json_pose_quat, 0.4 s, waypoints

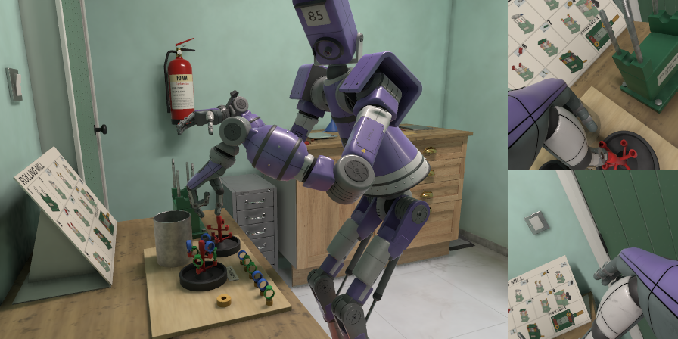R 528 -214 1078, 47 74 -49, 88 -45 16, 96, tips 15 -12 123, 21 106 124, 4 106 125, -13 107 122. L 563 211 914, -14 1 -99, -94 31 13, 14, tips 15 -27 125, 15 -67 126, 6 -43 74, -10 -40 66. Base. Camera 707 1116 1224, -28 -94 -22, -96 29 -3
{"right": {"position": [0.528, -0.214, 1.078], "rotation": [0.202, -0.715, -0.483, -0.463], "gripper": 0.096, "thumb": [0.015, -0.012, 0.123], "index": [0.021, 0.106, 0.124], "middle": [0.004, 0.106, 0.125], "ring": [-0.013, 0.107, 0.122]}, "left": {"position": [0.563, 0.211, 0.914], "rotation": [0.053, 0.587, -0.807, -0.045], "gripper": 0.014, "thumb": [0.015, -0.027, 0.125], "index": [0.015, -0.067, 0.126], "middle": [0.006, -0.043, 0.074], "ring": [-0.010, -0.040, 0.066]}, "base": [0.000, 0.000, 0.000]}

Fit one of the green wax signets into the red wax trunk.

{"right": {"position": [0.528, -0.214, 1.079], "rotation": [0.201, -0.715, -0.484, -0.464]}, "left": {"position": [0.535, 0.277, 0.923], "rotation": [-0.065, 0.660, -0.741, -0.099], "gripper": 0.015, "thumb": [0.015, -0.026, 0.125], "index": [0.015, -0.068, 0.126]}}
